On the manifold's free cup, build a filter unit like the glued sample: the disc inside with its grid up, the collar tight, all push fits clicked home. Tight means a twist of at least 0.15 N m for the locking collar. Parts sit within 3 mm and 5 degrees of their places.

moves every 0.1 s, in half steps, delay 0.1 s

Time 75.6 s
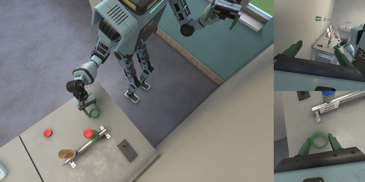C566 R433727307534578448417500445058e435709402 L596631393445506417417509555110e592694455

R464418435500514500500e457486420
R463418433500514500500e455478416
R462418435500516500500e458474416
R463418433500518500500e460468415
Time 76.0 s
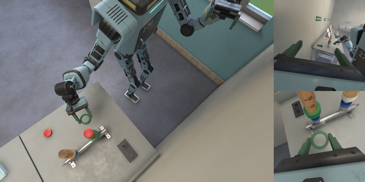C566 R425709293529578445411500453058e426704385 L596631393445507417417509555110e592694455

R465420432500518500500e462462415
R468422429500518500500e467458417
R468422426499518501500e472452417
R474426421499518501500
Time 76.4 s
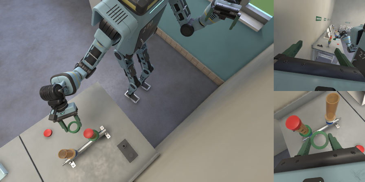C566 R417692278521578442406500466058e418695366 L596631393445507417417509555110e593694455

R478434417500520500500
R487452412500520500500
R494468411499518501500
R502492428499514501500
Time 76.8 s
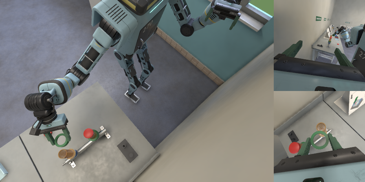C566 R413680259513578439402500480058e416683350 L596631393445507417417509555110e592694455

R505512452499510501500
R505520476500506500500
R503514492500504500500
R501508499
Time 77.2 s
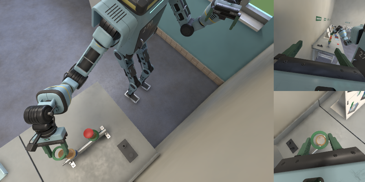C566 R413681250508579439401500486058e417682347 L596631393445507417417509555110e592694455

R500504500
hold
hold
hold
R500512500
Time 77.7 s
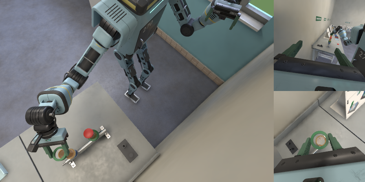C566 R413682250508578439401499487058e417682347 L596631393445507417417509555110e592694455

R499524499499500499500e508516509
R499528499e510518507
R500524500
R500518500
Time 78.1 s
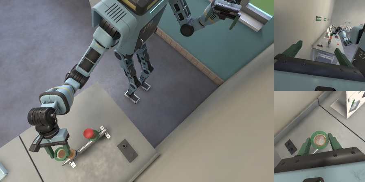C566 R413687250508578438401500487058e418685349 L596631393445507417417509555110e593695455

R500516500
R500522500
R500528500
R500538500
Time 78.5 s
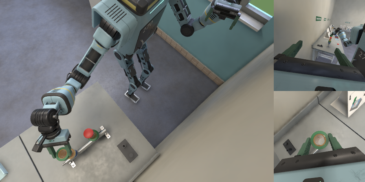C566 R413690250508578438401500487058e418686350 L596631393445507417417509555110e593694455

R499548501
R499554501
R500552500
R501542501
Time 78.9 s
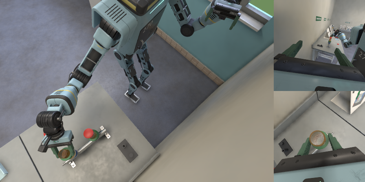C566 R413701250509578438401500486058e420690354 L596631393445507417417509555110e593694455

R501530501e512514508
R500524500
R500518500
R500510500
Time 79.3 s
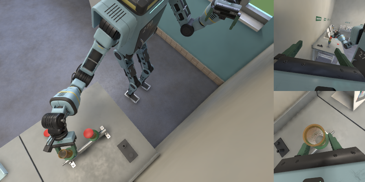C566 R414708250508578438401500486058e422693355 L596631393445507417417509555110e592694455

hold
R500502500
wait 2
R500502500500500500522
hold
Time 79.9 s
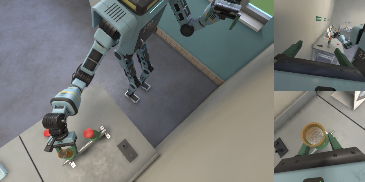C566 R414708251508578438401500486059e422693355 L596631393445507417417509555110e592694455

hold
hold
hold
hold
R500494500506500500500
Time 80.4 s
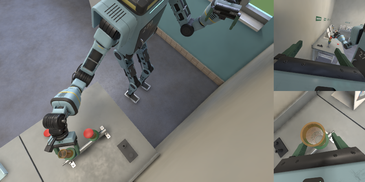C566 R414709251508578438401500486080e422693355 L596631393445507417417509555110e593694455

R500488500514500501500
R501486501522500504500
R500486503528500504500
R500490503534500504500
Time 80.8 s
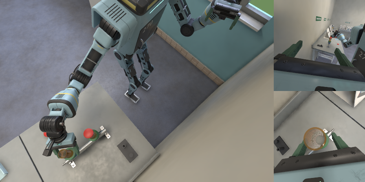C566 R413706251507586450401500486080e419686349 L596631393445507417417509555110e593694455

R500496503535500506500
R500500503535500506500
R501502504537500504500
R503502503535500503500e495434453
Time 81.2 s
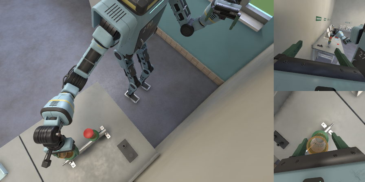C566 R413706251504596471401500487080e418678341 L596631393445507417417509555110e593694455

R501506501534500504500
R498508504532500506500
R500506503528494504500
R499502501517472504500
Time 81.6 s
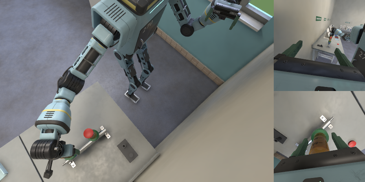C566 R413707252500600496401500486080e419665331 L596631393445507417417509555110e592694455

R499498501504446502500
R500500500500418500500
R500500500500398500500
R501500499499390499500
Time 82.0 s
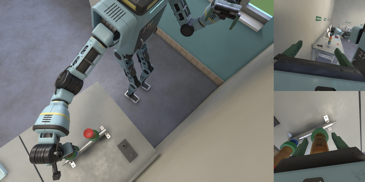C566 R413707253500600501424501435080e419658328 L596631393445507417417509555110e593694455

R501500499499388499500e494494503
R501500499499388499500
R500500500500390500500
R500498500499390501500
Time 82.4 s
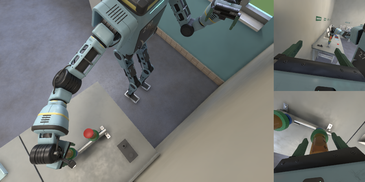C566 R413707252500600501496501400080e417656328 L596631393445507417417509555110e593694455

R500500500499388501500
R501500499500388500500
R501500501500392500500
R500500500500408500500
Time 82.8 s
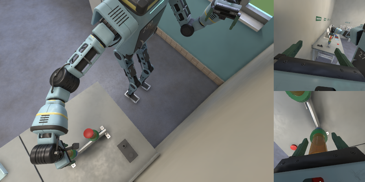C566 R413707252500600501571501429080e416653329 L596631393445507417417509555110e593694455

R500500500500428500500
R500500500500458500500
hold
hold
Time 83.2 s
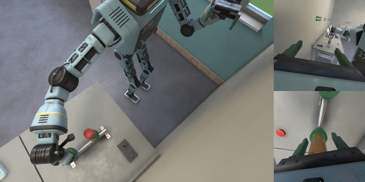C566 R413707252500600501590501457080e416652329 L596631393445507417417509555110e593694455

hold
hold
R499504501e503508497
R496506501
R497506500
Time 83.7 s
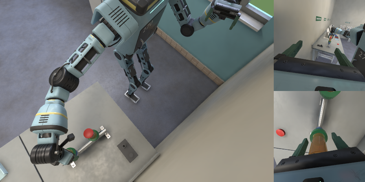C566 R413708253500600501590501457080e416653329 L596631393445507417417509555110e593694455

R497506500
hold
hold
R500500500500500500476
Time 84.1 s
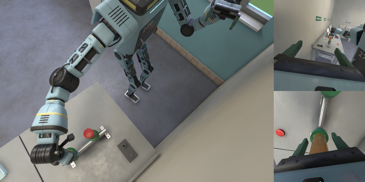C566 R412708252499600501590501457080e416654329 L596631393445507417417509555110e593694455

hold
hold
hold
R500500500500506500500
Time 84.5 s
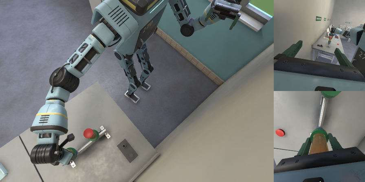C566 R412708253499600501590501457059e416654329 L596631393445507417417509555110e593694455

R500500500500534500500
R500500500500564500500
R500502500500590500500
R500502500500606500500
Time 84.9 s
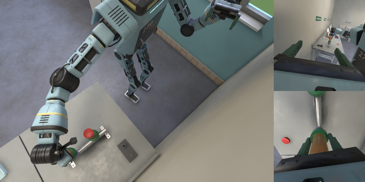C566 R412708252499600501565501424059e416654329 L596631393445507417417509555110e593694455

R499502501500612500500e506514500
R499502501500612500500
R500502500499612499500
R500502500500612500500
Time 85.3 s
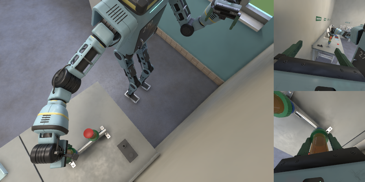C566 R412708253500600501487501401059e417657329 L596631393445507417417509555110e592694455

R500502500500612500500e509514498
R499502499500612500500
R499502499500614500500
R499502501500614500500e509516498
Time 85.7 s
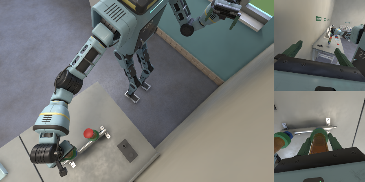C566 R412708253500600501425500434059e419659329 L596631393445507417417509555110e592694455

R499502501500612500500
R497502500500612500500
R499502499500612500500e513516496
R497502500500614500500
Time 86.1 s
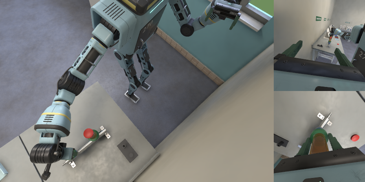C566 R413708252500600501402500522059e421662328 L596631393445506417417509555110e592694455

R499502501500614500500
R499502501500612500500
R497502500501612501500e519514494
R497504500503612500500
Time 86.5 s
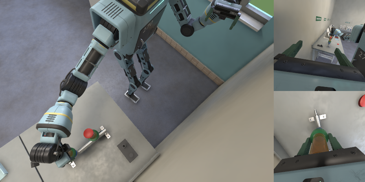C566 R413708252500600500451500587059e424665327 L596631393445507417417509555110e593694455

R499504501501612499500
R499504501500612500500
R497504500501608501500
R497504500501604501500
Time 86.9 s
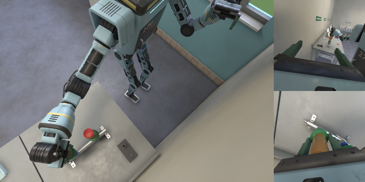C566 R413708253500600501530499595059e427668326 L596631393445506417417509555110e593694455

R497504500501604501500e504502499
R497504500500602500500
R497504500500596500500e497498503
R499504499500588500500e484490506
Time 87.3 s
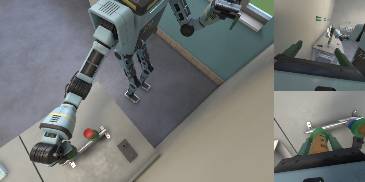C566 R413708253500600501582499557059e428668326 L596631393445506417417509555110e593694455

R497504500501562501500
R497502500500528503500
hold
hold
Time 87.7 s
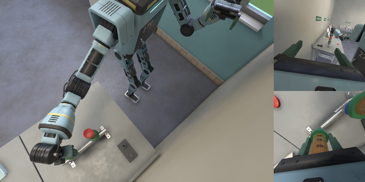C566 R413709253500600501597500523059e427667326 L596631393445506417417509555110e592694455

Re490494504
R500500500
R500498500e490494504
R500496500e489492502
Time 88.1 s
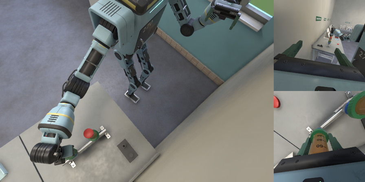C566 R413709253500600501597500523058e425666327 L596631393445507417417509556110e592694455

hold
hold
hold
R500498500500500500500
hold
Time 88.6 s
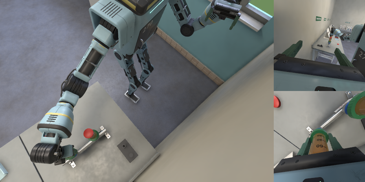C566 R413708253500600501597500523058e424665327 L596631393445507417417509555110e592694455

R500498500
R500496500
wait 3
R500502500
R500504500500500500511
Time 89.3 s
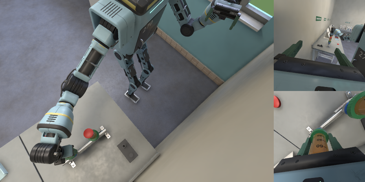C566 R413708253500600501597500523058e424665327 L596631393445507417417509555110e592694455

hold
hold
hold
R500500500500494500500
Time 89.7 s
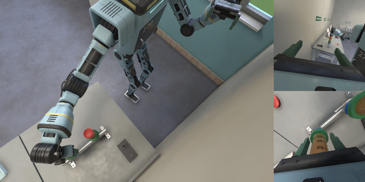C566 R413708253500600501597500523069e424665327 L596631393445507417417509555110e592694455

R500500500500466500500
R500498500500436500500
R500498500500410500500e480480505
R501500499500394500500
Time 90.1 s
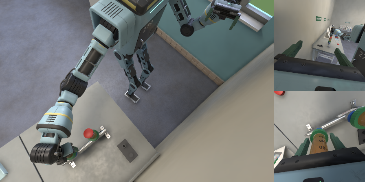C566 R413708253500600501579500561069e422663328 L596631393445507417417509555110e592694455

R500500500500388500500
R500500500499388499500
R500500500500388500500
R500500500500388500500
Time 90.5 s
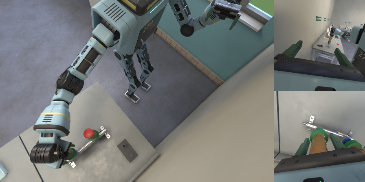C566 R413708253500600501508499600069e419659329 L596631393445507417417509555110e593694455

R500500500500388500500
R500500500499388499500
R500500500500388500500
R500500500500388500500
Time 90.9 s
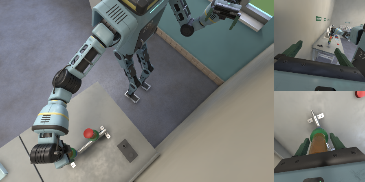C566 R412708253500600501432499573069e417656329 L596631393445507417417509555110e593694455

R500500500500388500500
R500500500499386499500
R501500499499386499500
R500500500500388500500
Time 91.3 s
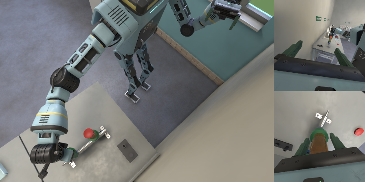C566 R412708253500600501400500498069e416654329 L596631393445507417417509555110e593694455

R500500500499388501500
R500500500499388499500
R500500500500388500500
R500500500500388500500
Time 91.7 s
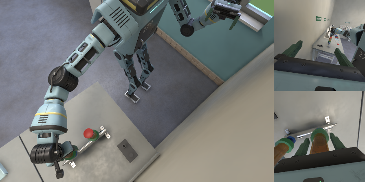C566 R412708253500600501434501425069e415652329 L596631393445507417417509555110e593694455

R500500500500388500500
R500500500500388500500
R500500500500386500500
R500500500500386500500
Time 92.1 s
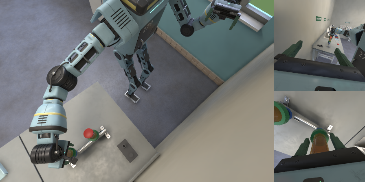C566 R412708253500600501512501401069e415650329 L596631393445507417417509555110e593694455

R500500500499388499500
R500500500499390499500
R500500500500400500500
R500500500500418500500
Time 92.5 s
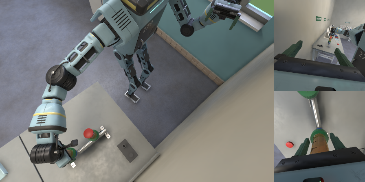C566 R412708253500600501579500439069e414649329 L596631393445507417417509555110e593694455

R500500500500452500500
hold
hold
hold
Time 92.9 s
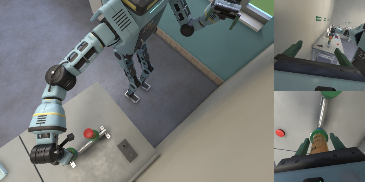C566 R412708253500600501590500457069e414649329 L596631393445507417417509555110e593694455

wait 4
R500502500500500500484
hold
hold
hold
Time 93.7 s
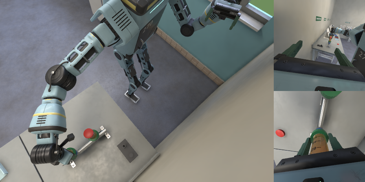C566 R412708253500600501590500457058e414649329 L596631393445507417417509555110e593694455

R500502500
R500508500
R500512500500518500500
R500514500500550500500e501510501
R499514499500580500500e503514500
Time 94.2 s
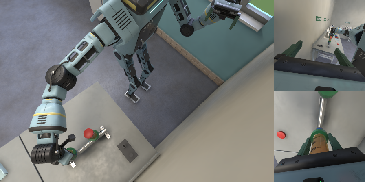C566 R412709253499600501582501443058e415649329 L596631394445506417417509556110e592694455

R499514499500600500500
R500514500501610499500
R499514501501612499500
R499514501500614500500
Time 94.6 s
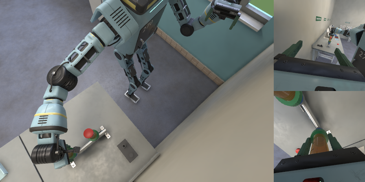C566 R413709253499600501519501402058e415650329 L596631393445506417417509555110e592694456

R499514501500614500500
R499514501501614499500
R499514501500614497500
R499514501501590499500
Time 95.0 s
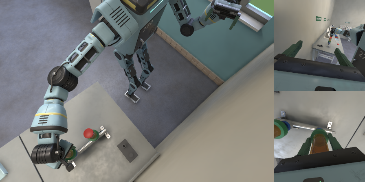C566 R413709252499600500440500420058e415651329 L596631393445506417417509555110e592694455

R499514501501546499500
hold
hold
R499514501501548499504e504516502
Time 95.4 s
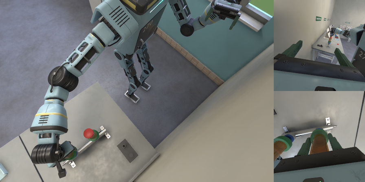C566 R413709252499600500426500433058e416652329 L596631393445506417417509555110e592694455

R499516501501594499500
R500516503501612499500
R500516503501614499500
R500516503501614499500
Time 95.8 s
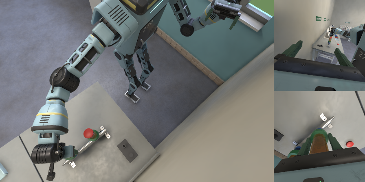C566 R412709252499600500400499501058e416654329 L596631393445506417417509555110e592694455

R500516503500614497500
R501516501500614497500
R501516501502614496500e508520500
R501516501502614496500e510522499
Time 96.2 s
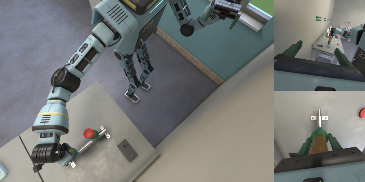C566 R412709253499600501434499575058e417656329 L596631393445506417417509555110e592694455

R501516501500614497500
R501516501500614497500
R500516500500614497500
R501516499500614497500
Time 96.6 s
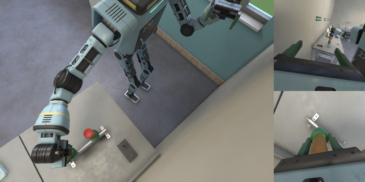C566 R413709253499600501511499599058e419658328 L596631393445506417417509555110e592694455

R501516499500614500500
R501516499500614500500e513526502
R500516500499612499500e514530501
R500516500499602499500
